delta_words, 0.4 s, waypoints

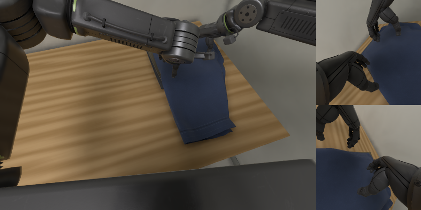R 150 371 445, -2 100 3, -80 -4 60, 56, tips 13 5 105, 18 74 105, 4 74 105, -10 74 102, -23 76 91. L 48 372 364, -1 100 4, 10 4 -99, 56, tips 13 -5 104, 18 -74 105, 3 -74 105, -10 -74 102, -23 -76 91. Base. Head -5 60. Camera 1287, 0 87 50, 100 0 0

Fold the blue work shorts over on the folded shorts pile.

R right 1 down 22 close 1t500500500i500500500m500501500r500500500l500500500 L down 22t500500500i500499500m500500500r500500500l500499500 B500500500 E500500
